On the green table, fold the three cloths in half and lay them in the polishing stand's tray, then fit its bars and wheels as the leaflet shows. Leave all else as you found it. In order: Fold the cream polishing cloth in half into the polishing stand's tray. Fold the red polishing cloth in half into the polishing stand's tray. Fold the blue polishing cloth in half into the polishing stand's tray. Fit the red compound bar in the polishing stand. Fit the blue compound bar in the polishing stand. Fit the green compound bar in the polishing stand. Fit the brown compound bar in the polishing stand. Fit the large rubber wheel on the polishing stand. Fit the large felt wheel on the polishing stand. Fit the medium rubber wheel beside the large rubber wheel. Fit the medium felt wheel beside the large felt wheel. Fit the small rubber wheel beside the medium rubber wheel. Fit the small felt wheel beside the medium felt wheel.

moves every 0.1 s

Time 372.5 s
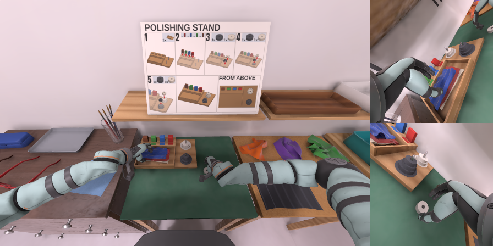C544 R531653322491600503499497600047t513509604i518569605m503569605e604585284 L457632327513597522453526415036t513485605i518437605m503436605e381590253 E500537

R501505499
R500505499
R500506499
R500506499
R500505500e497500502
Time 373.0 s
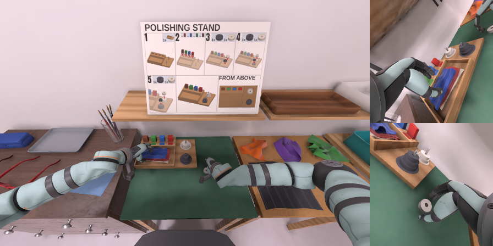C544 R531657322491600503499497600046t513510604i517569605m503569605e604587283 L457632327513597522453526415036t513485605i518437605m503436605e381590253 E500537

R501503500
R501501499
hold
hold
hold
Rt500505500i500495500m500495500
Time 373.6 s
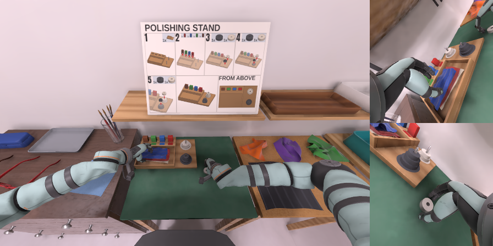C544 R531659322491600503499497600046t513510604i517568605m503569605e603587283 L457632327513597522453526415036t513485605i518437605m503436605e381590253 E500537

hold
Rt500505500i500495500m500495500
Rt500504500i500495500m500495500
Rt500504500i500495500m500495500
Rt500504500i500495500m500495500
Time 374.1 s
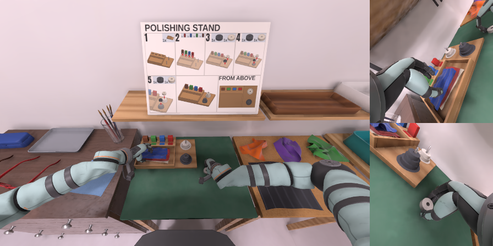C544 R531659322491600503499497600031t513517604i517560605m503560605e603587283 L457632327513597522453526415036t513485605i518437605m503436605e381590253 E500537

Rt500504500i500495500m500495500
Rt500504500i500495500m500495500
Rt500499500i501500500m500495500
Rm500495500
Rt500507499i500495499m500499500
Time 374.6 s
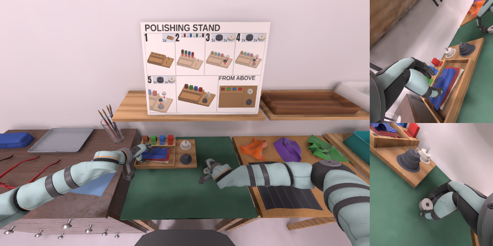C544 R531659322491600503499497600028t513516605i518559605m503555606e603587284 L457632327513597522453526415036t513485605i518437605m503436605e381590253 E500537

Rt500515497i499491498m500499499
Rt500513498i499493499
Ri500493498m500498498
Rt501512497i500492498m500496498
Ri500491498
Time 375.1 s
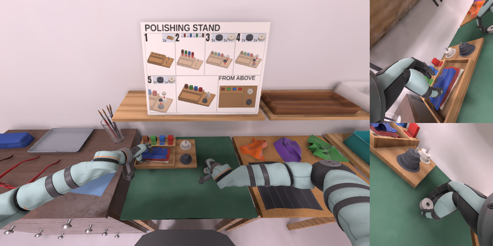C544 R531659322491600503499497600025t512519605i518557605m503556605e603587284 L457632327513597522453526415036t513485605i518437605m503436605e381590253 E500537

hold
Rt501513497
hold
R500495500t502513497i499491497
R499487502t502514497i499490497
